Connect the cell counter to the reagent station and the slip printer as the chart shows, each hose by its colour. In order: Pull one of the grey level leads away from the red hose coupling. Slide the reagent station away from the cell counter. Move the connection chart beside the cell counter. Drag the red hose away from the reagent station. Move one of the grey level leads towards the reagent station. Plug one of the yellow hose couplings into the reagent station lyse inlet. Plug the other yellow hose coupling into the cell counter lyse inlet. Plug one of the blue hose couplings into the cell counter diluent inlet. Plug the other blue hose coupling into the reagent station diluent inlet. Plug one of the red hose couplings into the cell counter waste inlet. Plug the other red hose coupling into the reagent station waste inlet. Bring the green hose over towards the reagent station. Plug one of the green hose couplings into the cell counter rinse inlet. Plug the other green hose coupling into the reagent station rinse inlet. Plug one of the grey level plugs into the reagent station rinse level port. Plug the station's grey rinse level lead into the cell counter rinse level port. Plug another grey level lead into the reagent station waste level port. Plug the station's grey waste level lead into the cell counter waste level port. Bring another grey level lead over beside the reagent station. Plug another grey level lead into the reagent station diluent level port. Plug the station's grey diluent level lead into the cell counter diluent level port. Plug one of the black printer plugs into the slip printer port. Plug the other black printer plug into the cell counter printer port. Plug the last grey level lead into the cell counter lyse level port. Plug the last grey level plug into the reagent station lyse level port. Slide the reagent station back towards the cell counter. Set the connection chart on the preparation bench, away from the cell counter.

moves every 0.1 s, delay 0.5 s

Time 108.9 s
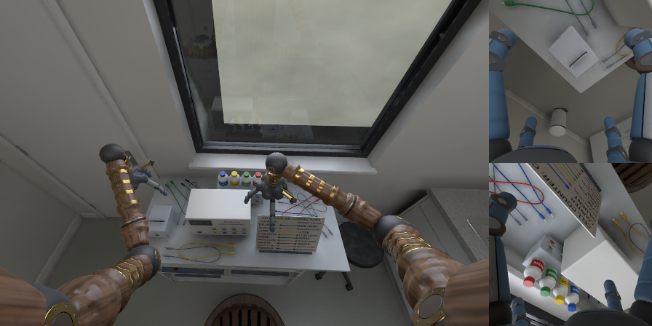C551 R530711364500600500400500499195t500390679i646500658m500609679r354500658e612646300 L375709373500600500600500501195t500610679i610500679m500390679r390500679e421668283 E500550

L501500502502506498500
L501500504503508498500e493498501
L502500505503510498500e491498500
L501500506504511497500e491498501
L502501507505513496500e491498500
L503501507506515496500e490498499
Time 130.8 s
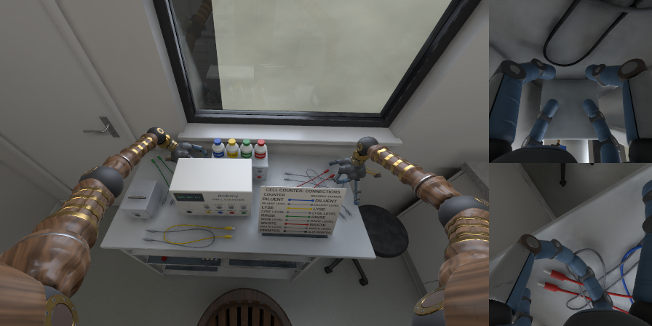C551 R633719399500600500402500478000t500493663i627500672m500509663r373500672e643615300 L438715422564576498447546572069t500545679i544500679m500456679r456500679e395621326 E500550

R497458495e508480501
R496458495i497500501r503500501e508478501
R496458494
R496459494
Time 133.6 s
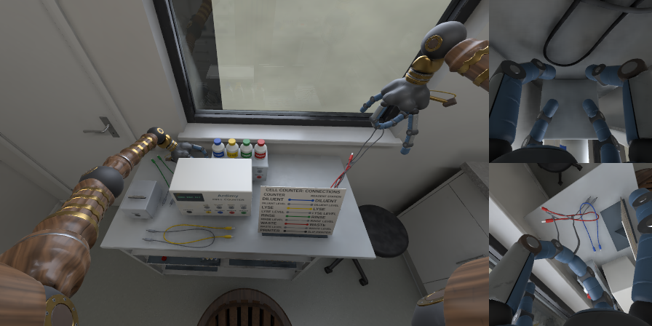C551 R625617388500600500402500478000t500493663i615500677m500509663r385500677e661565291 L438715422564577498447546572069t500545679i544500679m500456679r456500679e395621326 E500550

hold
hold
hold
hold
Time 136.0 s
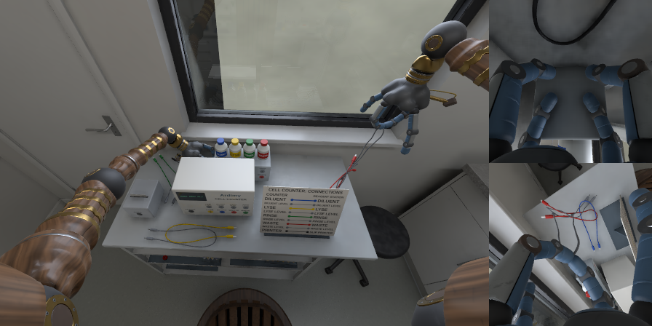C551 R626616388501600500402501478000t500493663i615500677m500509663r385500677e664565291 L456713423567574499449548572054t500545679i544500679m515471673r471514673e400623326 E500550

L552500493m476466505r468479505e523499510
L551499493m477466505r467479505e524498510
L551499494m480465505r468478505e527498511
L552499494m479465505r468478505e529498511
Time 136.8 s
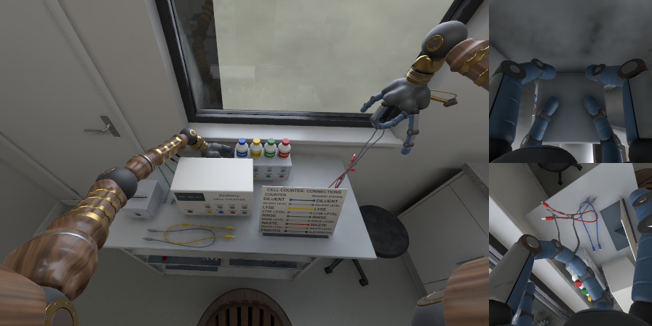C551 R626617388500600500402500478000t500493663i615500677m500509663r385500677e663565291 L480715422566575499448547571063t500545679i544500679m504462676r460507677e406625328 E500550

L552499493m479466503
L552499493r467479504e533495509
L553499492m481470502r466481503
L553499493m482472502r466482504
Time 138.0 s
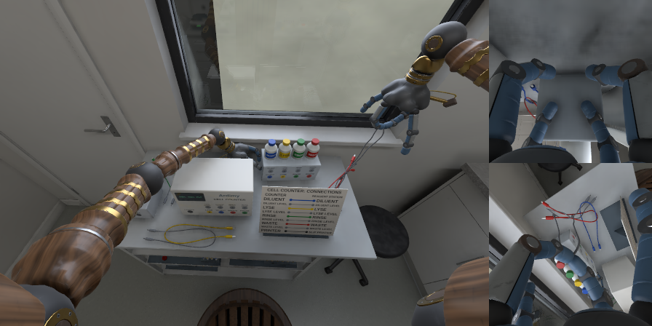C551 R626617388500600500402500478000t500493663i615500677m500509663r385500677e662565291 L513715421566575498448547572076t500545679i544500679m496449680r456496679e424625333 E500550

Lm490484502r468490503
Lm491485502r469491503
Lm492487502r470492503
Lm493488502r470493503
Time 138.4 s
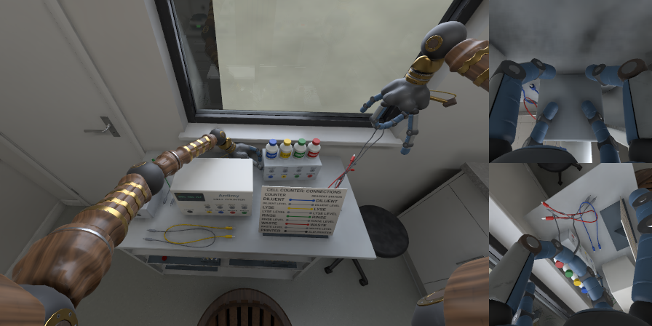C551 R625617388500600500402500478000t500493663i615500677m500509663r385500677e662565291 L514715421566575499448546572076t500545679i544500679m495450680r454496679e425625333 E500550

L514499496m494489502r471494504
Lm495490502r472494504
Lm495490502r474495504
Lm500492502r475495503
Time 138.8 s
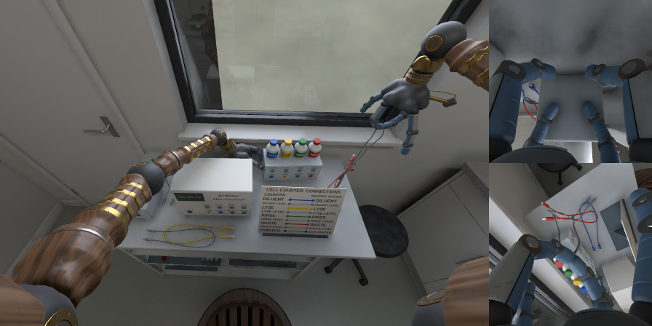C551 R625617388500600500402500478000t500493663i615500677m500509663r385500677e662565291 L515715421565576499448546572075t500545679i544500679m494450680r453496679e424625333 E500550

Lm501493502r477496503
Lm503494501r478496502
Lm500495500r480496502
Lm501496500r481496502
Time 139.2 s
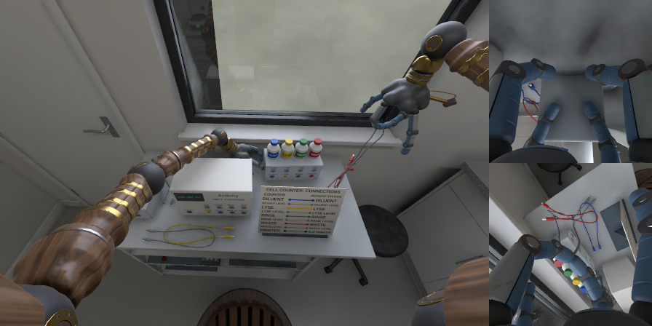C551 R625617388500600500402500478000t500493663i615500677m500509663r385500677e662565291 L515715421565576499448546572075t500545679i544500679m492450680r450497681e425625334 E500550

Lm502498500r483496502
Lm502500500r485496502
Lm503502500r487496502
Lm503505499r489495502
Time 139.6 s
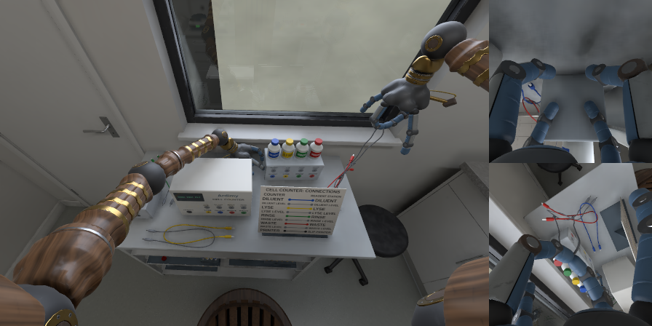C551 R625617388500600500402500478000t500493663i615500677m500509663r385500677e661565291 L516715421565576499447546571076t500545679i544500679m495449681r449499681e425625334 E500550

Lm503506499r490495502
Lm502505498r492495501
Lr494495501
Lr496496500
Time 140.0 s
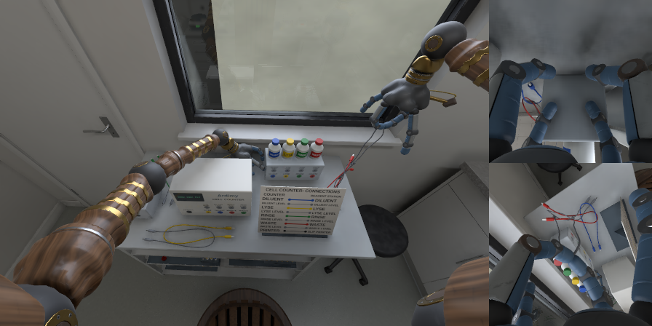C551 R625617388500600500402500478000t500493663i615500677m500509663r385500677e661565291 L516715421565576499447546571077t500545679i544500679m497448681r448500681e425625334 E500550

Lm500501500r498496500
Lt500499500i499500500r500497499
L493495497t500495500i495500500m500504500r510499499
L482490498m500504500r514500499
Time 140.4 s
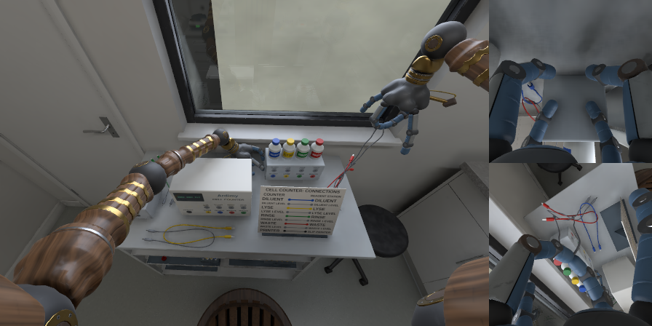C551 R625617388500600500402500478000t500493663i615500677m500509663r385500677e661565291 L517715421565576499447546572071t500545679i544500679m500454679r447500681e425625334 E500550

L475477500t500495500i495500500m500505500r514502499e478489501
L475462499t500497500i497500500m500504500r508502499e471484503
L480451500t500494498i491500497m500508497r509501496e472480504
L488447499t500499500i499500500m500500501r501500500e478479505
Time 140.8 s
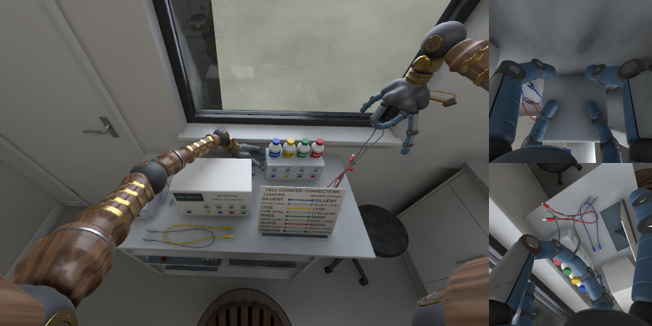C551 R625617388500600500402500478000t500493663i615500677m500509663r385500677e661565291 L516715420565576498448546572068t500543679i543500679m500456679r449498680e424625334 E500550

L495445498499501502500m500500501e485474508
L500445497499501505500e492468512
L506447492499501507500m500501500e497465514
L511450486499501508500m500501500e500464514
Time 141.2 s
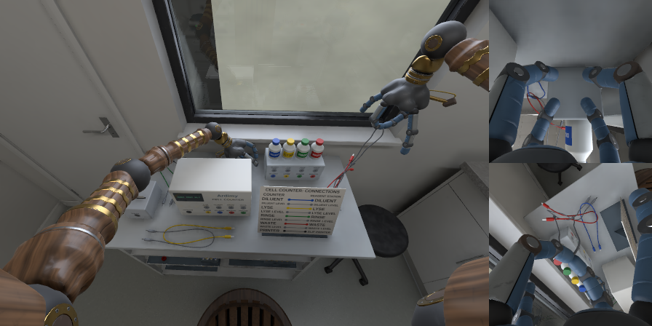C551 R625617388500600500402500478000t500493663i615500677m500509663r385500677e661565291 L507700420564577499448545572056t500538679i537500679m500462678r463500679e410619333 E500550

L518456478498501509500e506464515
L524461471498501510500e511464515
L528468466498502511500
L531474464497502512500
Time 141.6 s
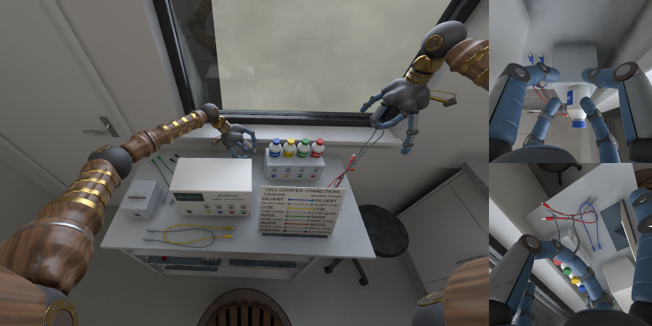C551 R625618388500600500402500478000t500493663i615500677m500509663r385500677e661565291 L507677419559581498445542572056t500538679i537500679m500461679r462500679e402606337 E500550

L534480463497501512500
L535483462498501512500e537472514
L534486460498502512500e542474513
R498498498 L534488460498502512500e545480510
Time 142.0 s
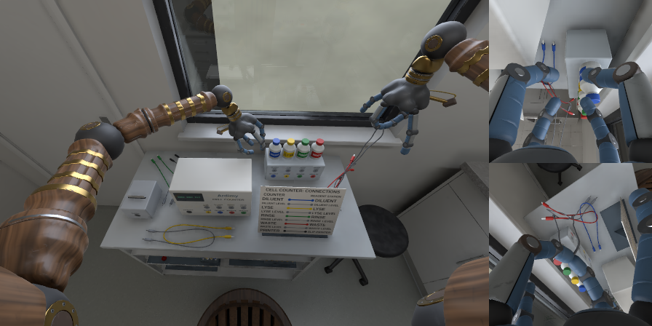C551 R625617388500600500402500478000t500493663i615500677m500509663r385500677e661565291 L516661408546589495440535572056t500538679i538500679m500462679r462500679e404590343 E500550

L535490460498501512500e550483508
L535491460498501512500e554483506
L535491460497501511500e555486503
L535491460498501510500e555491500
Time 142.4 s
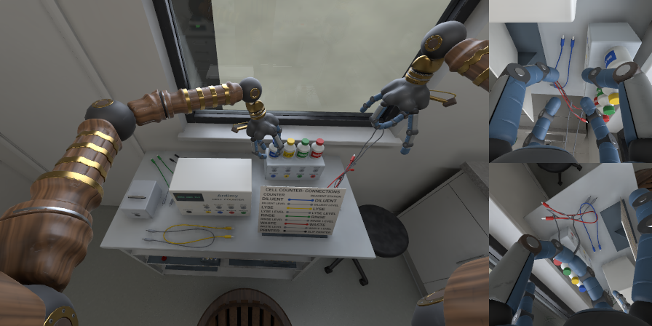C551 R625617388500600500402500478000t500493663i615500677m500509663r385500677e661565291 L531653391528596492435525572056t500538679i538500679m500462679r462500679e418577349 E500550

L535493460498501509500e553492497
L534496460498501508500e551494495
L525503470499501505500
L513511483500501502500
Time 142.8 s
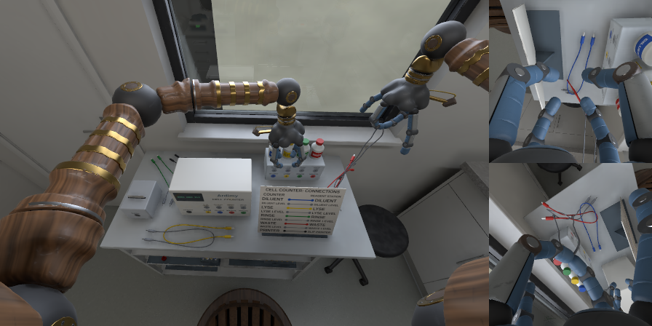C551 R624617388500600500402500478000t500493663i615500677m500509663r385500677e660565291 L546650374511599488432516572056t500538679i538500679m500462679r462500679e439569352 E500550

L503511494500500501500
hold
hold
hold
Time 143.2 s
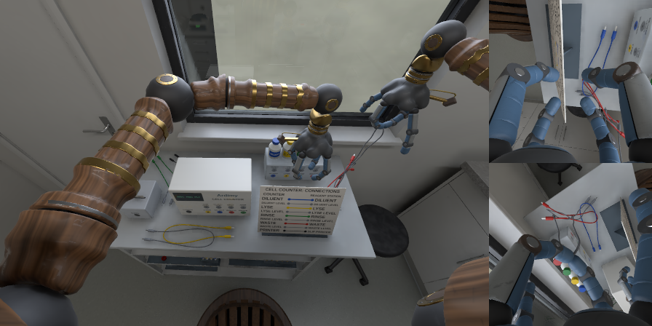C551 R624617388500600500402500478000t500493663i615500677m500509663r385500677e660565291 L560648359499599486432509572056t500538679i538500679m500462679r462500679e458566350 E500550

hold
hold
hold
L497500500
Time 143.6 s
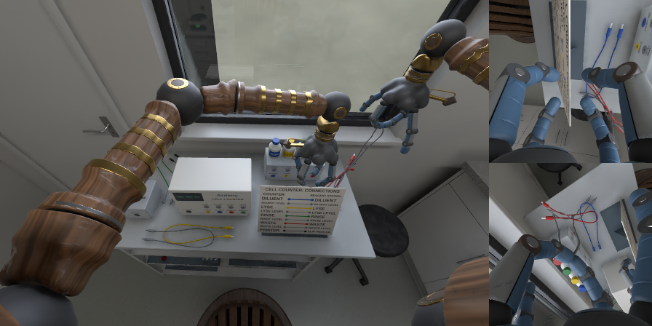C551 R624617388500600500402500478000t500493663i615500677m500509663r385500677e660565291 L561651357498599486432509572056t500538679i538500679m500462679r462500679e460568350 E500550

hold
hold
L499499498
hold
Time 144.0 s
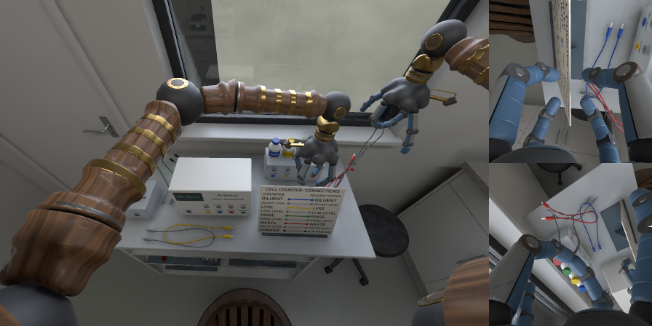C551 R624617388500600500402500478000t500493663i615500677m500509663r385500677e660565291 L561651357498599486432509572056t500538679i538500679m500462679r462500679e460568350 E500550

L498501498t500496500i496500500m500504500r505500500
L492509496500500499500t500495500i495500500m500505500r506500500
L487519495500499499500t500495500i495500500m500506500
L488530494500499499500t500495500i495500500m500506500r505500500e491518500
L492535493500499498500t500493497i489500495m500511495r512500495e495520499
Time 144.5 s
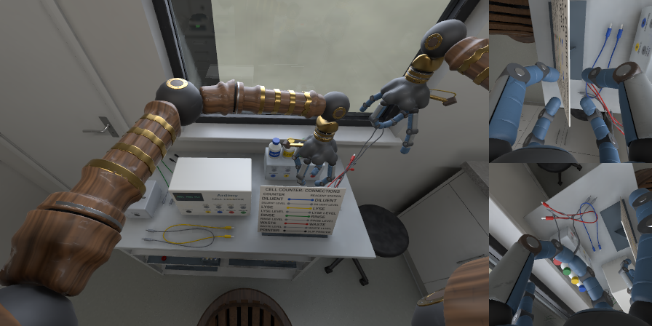C551 R624617388500600500402500478000t500493663i615500677m500509663r385500677e660565291 L561652357498599486432509572056t500538679i538500679m500462679r462500679e460568350 E500550

L496531494t500499500i499500500m500501500r502500500e499518498
L498521495t500494498i491500497m500509496r509500496e503514498
L499509497t500485492i479500489m500522488r522500488e504507499
Lt500501501i502500501m500497501r496500501
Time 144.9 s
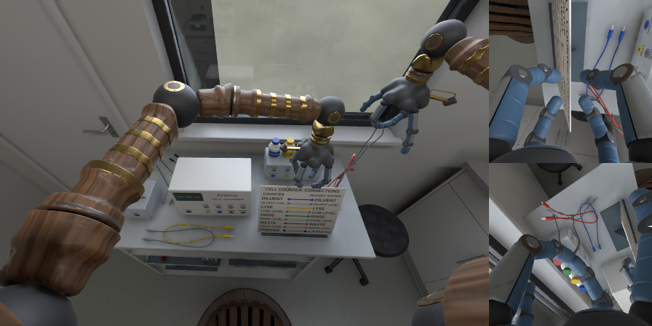C551 R624617388500600500402500478000t500493663i615500677m500509663r385500677e660565291 L558658356499599486431509572046t500533679i533500679m500467679r468500679e456573350 E500550

Li508500504m500491504r491500504
Li517500508m499483508r483500508
Li508500504m500492504r493500503
Lt500497501i497500501m500502501r503500501
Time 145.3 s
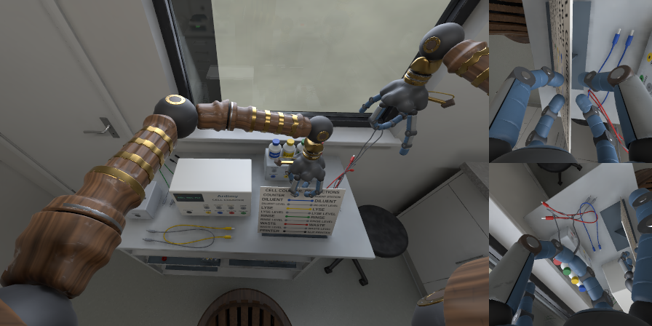C551 R624618388500600500402500478000t500493663i615500677m500509663r385500677e660566291 L557671354500599485431511571032t500527677i526500677m500475677r475500677e455579350 E500550

Lt500495500m500505500
Lt500495500i493500499m500507499r505500500
Lt500494500i493500500m500506500r506500500
Lt500495500i494500500m500506500r506500500
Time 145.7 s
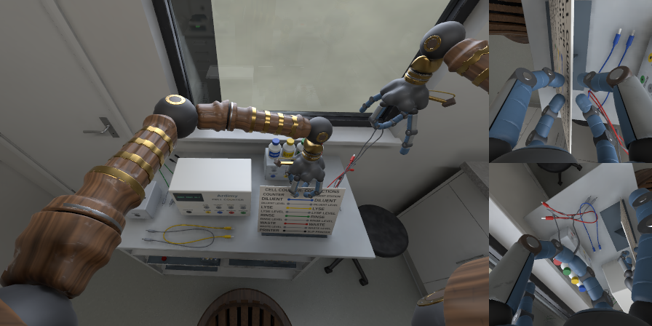C551 R624618388500600500402500478000t500493663i615500677m500509663r385500677e660565291 L557671355500599486431510571039t500529679i530500679m500470679r471500679e455579350 E500550

Lt500495500i494500500m500505500r506500500
Lt500494499i493500499m500506499r506500499
Lt500495500i498500499m500506499r506500499
L499499499t500495500m500501500r506500500
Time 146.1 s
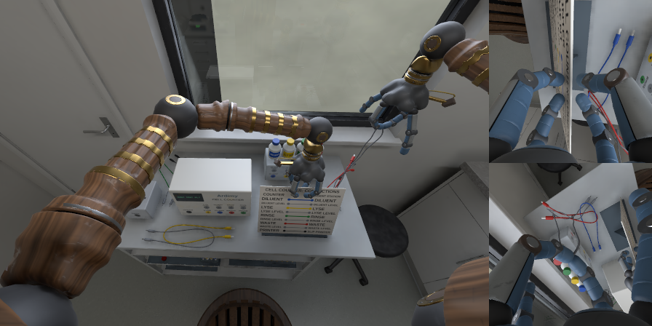C551 R624618388500600500402500478000t500493663i615500677m500509663r385500677e660565291 L557671354500599486431510571030t500524679i525500679m500474679r475500679e455579350 E500550

Lt500496500m500499500r505500500
Lt500495500r505500500
Lt500495500r506500500
Lt500495500r506500500
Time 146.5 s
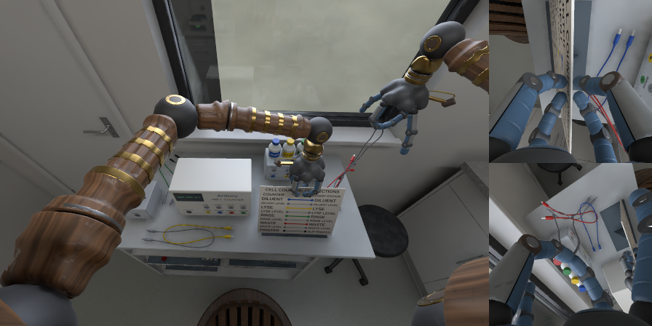C551 R624618388500600500402500478000t500493663i615500677m500509663r385500677e660565291 L557671354500599486431510571018t500518679i519499680m500480679r482500679e455579350 E500550

Lt500494500r507500500
Lt500497498i496501498m499505498r505501497
Lt500497497i495501497m499506497r506501495
L499494499t500491493i485501492m499515492r515502489
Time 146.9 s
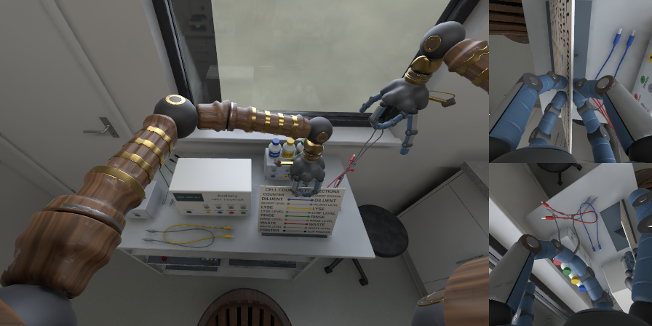C551 R624618388500600500402500478000t500493663i615500677m500509663r385500677e660565291 L557671354500599486431511571013t500512679i520499679m501480679r487500679e455579350 E500550

L499483499501500500500t500483489i476501486m499524486r525502482
L499469499t500477484i470501479m499530479r534501473
L500456499t500475481i469503477m497531477r537501469e503477502
Re498501504 L499448499t500473479i468503475m497533475r540502466e502472501
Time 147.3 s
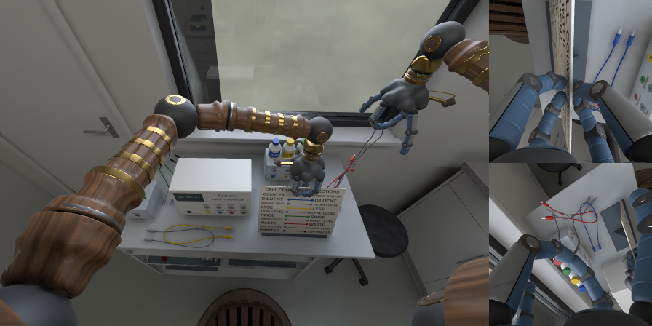C551 R624618388500600500402500478000t500493663i615500677m500509663r385500677e660565291 L557671354500599486431511571010t500510680i519499679m501480679r489498681e455579350 E500550

L499446498
L499446498t500474480m496532475e503474499
Re498503504 L498451498e504477499
L499448500e503474498
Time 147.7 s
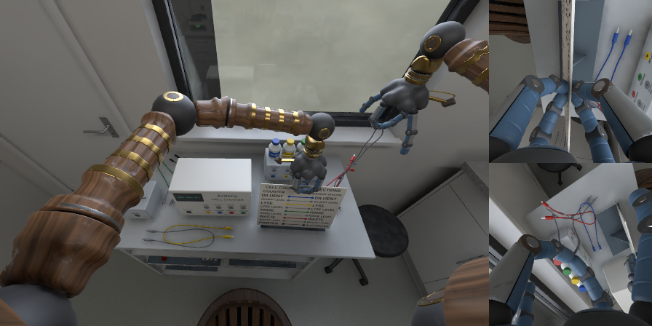C551 R624617388500600500402500478000t500493663i615500677m500509663r385500677e660566291 L557662354500599486431510571002t500508678i513498676m502487676r491498678e454572350 E500550

L499447500e505474498
L499450498500500501500i469504477m495531476e506476496
L499448498e508477496
L496449501e505479496
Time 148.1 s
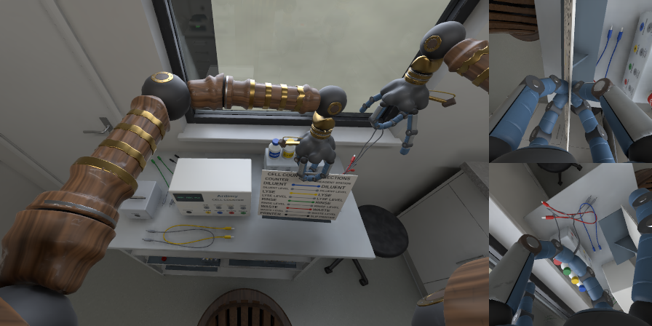C551 R624616388500600500402500478000t500493663i615500677m500509663r385500677e660564291 L557638354500599487431510572001t500508677i512498675m503487676r491498678e453559351 E500550

L490453507e497478496
L481463515e493485498
L471477525t500473479i469505477m494531477r540502465e484493500
L465490532e479499501
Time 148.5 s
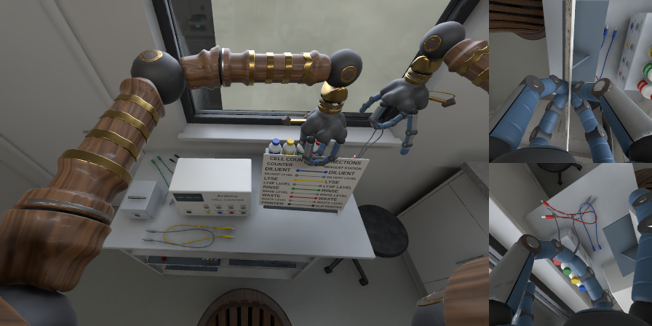C551 R624617388500600500402500478000t500493663i615500677m500509663r385500677e660565291 L557617354500599487431509572001t500508677i512498675m503487676r491498678e453548349 E500550

L463496533e477502501
L463497533e479503501
L463498532e481503501
L463498532i470505478m493530478r541502465e484504501
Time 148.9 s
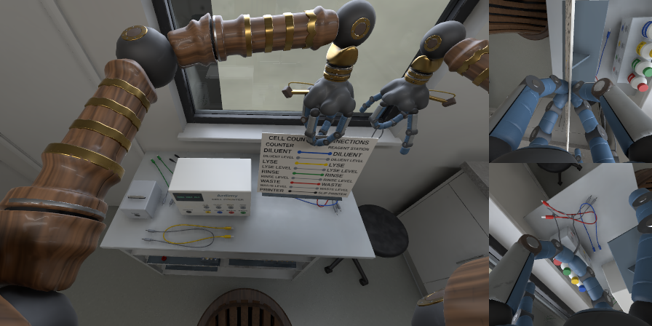C551 R624617388500600500402500478000t500493663i615500677m500509663r385500677e660565291 L551600360500599487431509572001t500508677i512498675m502487676r491498678e447541349 E500550

L463498532e485503500
L464498532e487504500
L463498533e489503500
L463498533t501472479i471506479m492530478r541502464e490502499
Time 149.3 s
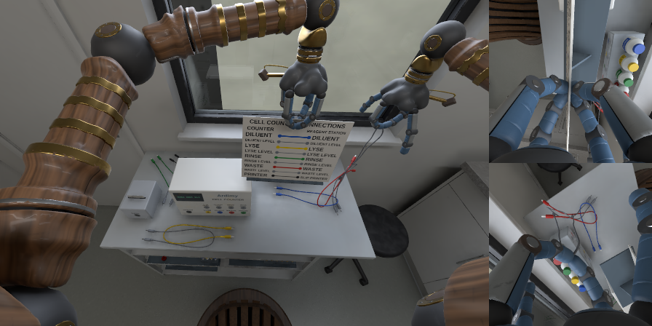C551 R624617388500600500402500478000t500493663i615500677m500509663r385500677e661565291 L536599374500599487431510572001t500508677i512498675m502487676r491498678e436542348 E500550

L463498533e494502500
L463497532e495503500
L463497532e497503500
L463498532e501503501
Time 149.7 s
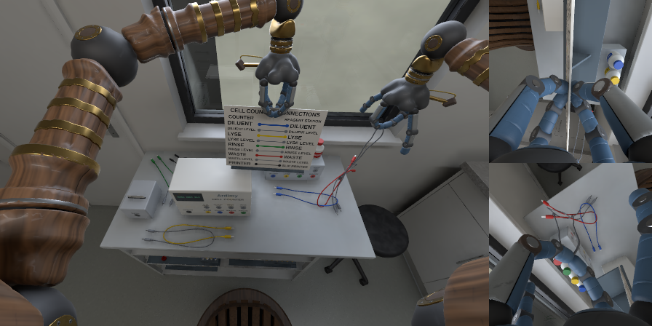C551 R624617388500600500402500478000t500493663i615500677m500509663r385500677e660565291 L520599389500599486431510572001t500508677i512498675m502487676r491498678e428543348 E500550

L463498532t501472478i471507479m491529479r542502463e505503502
L463498532e507503502
L463499532e510503502
L465503531e515504503
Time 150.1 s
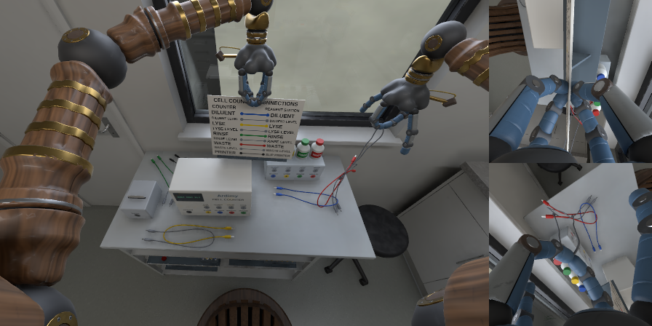C551 R625617388500600500402500478000t500493663i615500677m500509663r385500677e661565290 L504599404500599486431510572001t500508677i512498675m502487676r491498678e423543348 E500550

L468514527e514512504
L475526520t501471477i472507480r542502462e512517505
L486539510e507522505
L495537502t501471478m490528480e505520504
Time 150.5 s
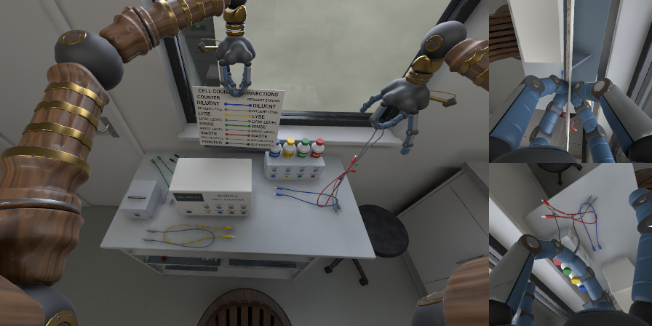C551 R625618388500600500402500478000t500493663i615500677m500509663r385500677e661565290 L488599419500599486431510571001t500508677i512498675m502487676r491498678e423544348 E500550

L499520498
L500503498
L500497497500499500500t501471477i473508481r543502461
L499497497
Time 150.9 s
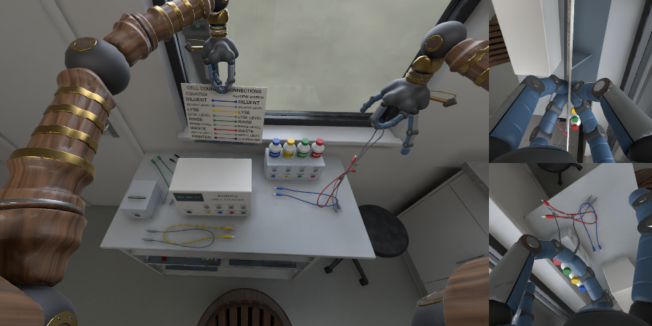C551 R625617388500600500402500478000t500493663i615500677m500509663r385500677e661565290 L476608431500599486431510571001t500508677i512498675m502487676r491498678e424550349 E500550

hold
L498499498499500499500
L498501495496500499500t501471477m489527481
L498502492494500498500
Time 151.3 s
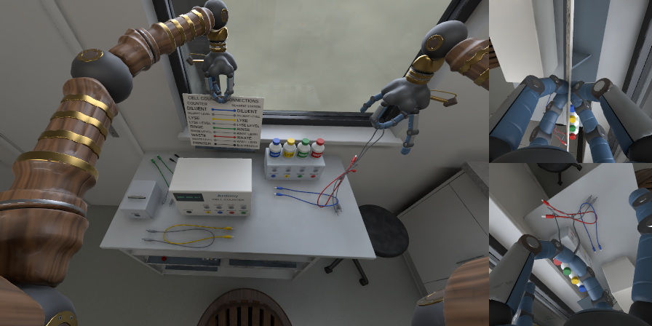C551 R625617388500600500402500478000t500493663i615500677m500509663r385500677e661565290 L476616431499599487431509571001t500508677i512498675m502487676r491498678e423553349 E500550

L499502491493501498500t501471477r543502460
L498502490493501498500t501471477i474509482
L498503490493500498500t501471476
L498508492494500499500t501471476m488527481
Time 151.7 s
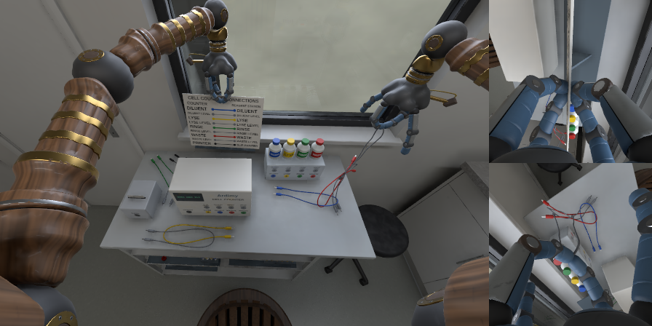C551 R625617388500600500402500478000t500493663i615500677m500509663r385500677e661565290 L476616431500599485430511571001t500508677i512498675m502487676r491498678e424554349 E500550

L499520495t501471476
L498530497t501471476
L498534498t501470477m488526482e510519501
L498533498t501470477e510517501
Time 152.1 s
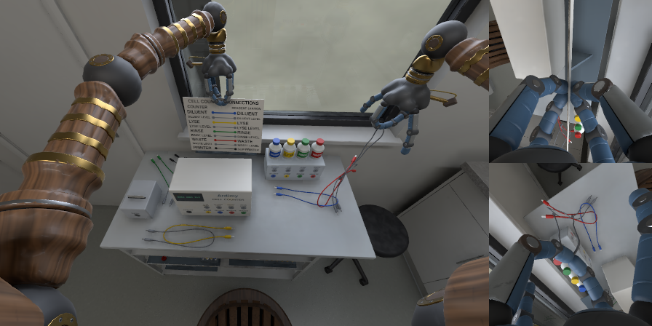C551 R625617388500600500402500478000t500493663i615500677m500509663r385500677e661565290 L476618428503597475431520570001t500508677i512498676m502487676r491498678e428556350 E500550

L498533497t501470476r544502459e511519501
L498533497t501470476i475510483e512520500
L499532497t501470476m487526482e514520500
L499532498t502470476e518519501
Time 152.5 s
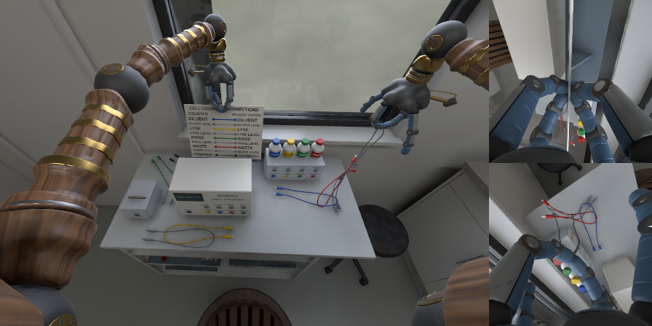C551 R625617388500600500402500478000t500493663i615500677m500509663r385500677e661565290 L476629426503596471431523569001t500508677i512498676m502487676r491498678e429563351 E500550

L498534497t502470476e517520500
L499532498t502470476e517520498
L499533497t502470476r544501458e521521499
L499528497t502470476e522519499
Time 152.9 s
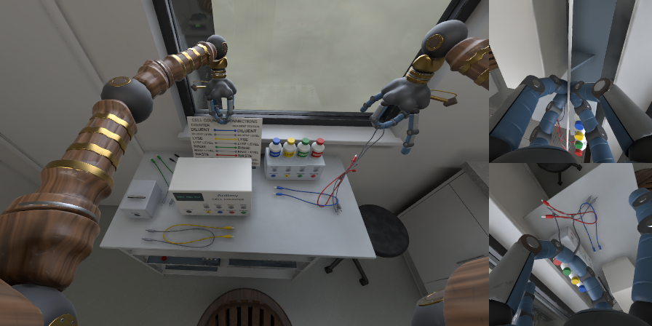C551 R625617388500600500402500478000t500493663i615500677m500509663r385500677e661565290 L475644426503596471431523569001t500508677i513498676m502487676r491498678e429571350 E500550

L499517498t502470476m486525482e521511499
L499508498t502470476e519506500
L498504499t502470476i476510484e519505499
L498505499t502470476e519505498
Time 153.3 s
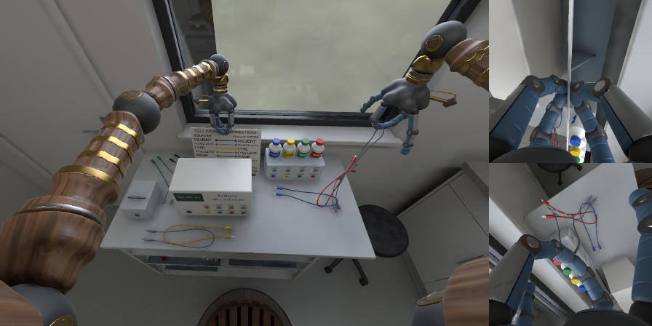C551 R625617388500600500402500478000t500493663i615500677m500509663r385500677e661565290 L476660426503596471431523569001t500508677i513498676m502487676r491498678e433580350 E500550

L498507500502500500500t502470476i476511484m486525483e512505498
L499507501503500500500t502470476e507505498
L498506499502499499500t502470475r545501457e505505499
L498505497t502470475e507505499
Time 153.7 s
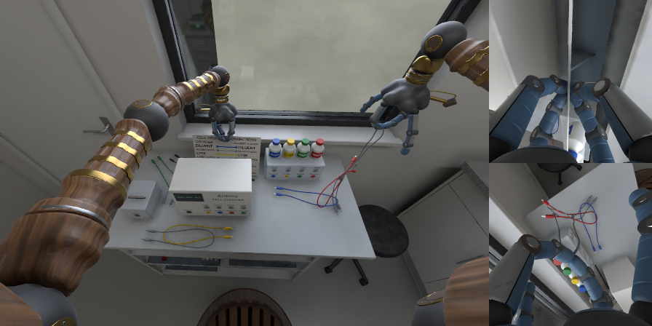C551 R625617388500600500402500478000t500493663i615500677m500509663r385500677e661565290 L476668427503596471431523569001t500508677i512498676m502487676r491498678e436583350 E500550

Lt502470475m485524483
Lt502470475i477511485
Lt502470476i477512485
Lt502470476
